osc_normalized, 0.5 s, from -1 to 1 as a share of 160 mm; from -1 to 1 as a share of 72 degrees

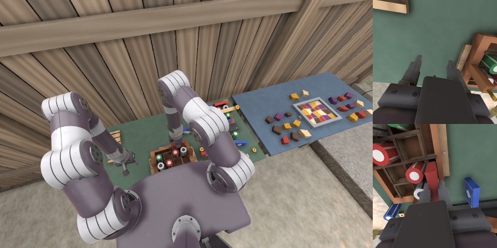R 353 -73 102, 0 0 -100, 100 0 0, 19. L 313 223 100, 0 0 -100, -5 -100 0, 57. Base. Camera 8 -20 908, 50 -16 -85, -31 -95 0

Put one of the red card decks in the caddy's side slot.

[-0.003, 0.000, -0.054, 0.000, 0.000, 0.000, 0.73, 0.000, 0.000, 0.000, 0.000, 0.000, 0.000, -0.22, 0.000, 0.000, 0.000]
